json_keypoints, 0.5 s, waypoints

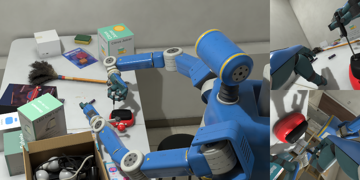R 523 -305 138, 31 94 -17, -95 31 -2, 0, tips 18 37 106, 19 54 108, 7 45 63. L 635 -290 50, 21 -62 -76, -65 49 -58, 85, tips 15 3 124, 21 -97 125, 4 -97 125. Base. Camera 262 1216 1363, 8 -79 -60, -99 -11 0
{"right": {"points": [486.2, -417.5, 158.3, 532.7, -308.3, 137.9, 513.7, -302.1, 137.5], "thumb": [17.9, 36.8, 106.2], "index": [18.8, 53.7, 108.3], "middle": [6.9, 45.3, 63.1]}, "left": {"points": [610.0, -215.5, 140.8, 600.8, -264.2, 19.7, 669.3, -315.2, 80.2], "thumb": [15.2, 3.1, 124.3], "index": [21.1, -96.5, 125.4], "middle": [4.2, -96.8, 125.2]}, "base": [0.0, 0.0, 0.000]}

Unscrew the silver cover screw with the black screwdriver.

{"right": {"points": [470.0, -410.1, 166.8, 533.0, -309.5, 146.4, 515.0, -300.4, 146.1], "thumb": [19.2, 41.6, 105.3], "index": [20.1, 46.7, 103.3]}, "left": {"points": [610.1, -214.6, 140.9, 600.1, -264.1, 20.1, 669.4, -314.5, 80.5], "thumb": [15.3, 2.9, 123.9], "index": [21.1, -96.7, 125.3], "middle": [4.2, -97.0, 125.2]}, "base": [-0.1, -0.1, 0.000]}
